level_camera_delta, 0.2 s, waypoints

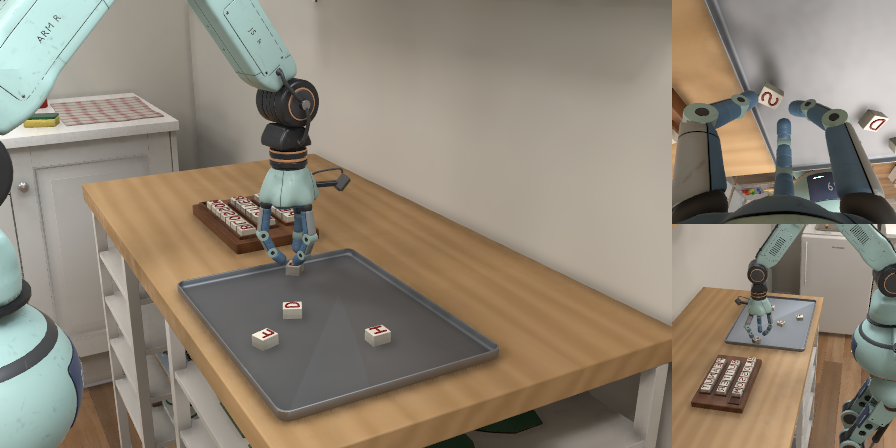R -78 451 1135, -1 100 0, -22 -1 -97, 32, tips 0 -41 147, 13 7 147, -13 7 147. Base. Camera 1377, 0 33 94, 100 1 0

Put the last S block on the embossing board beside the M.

R501502501500500500499t500500500i500500500m501499500 B500500500
